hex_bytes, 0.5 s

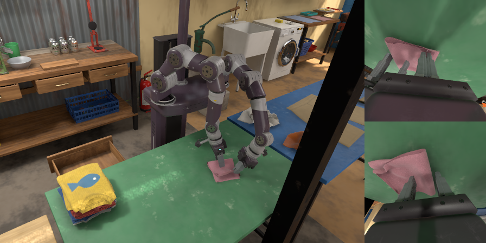R 246 887 1008, 29 95 -6, -18 12 98, 50. L 319 881 939, -38 92 6, 20 14 -97, 2. Base. Camera 1709, 3 55 84, 100 -6 0

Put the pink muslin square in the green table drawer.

8047FF830800800800777800800800800800800FFF800800800
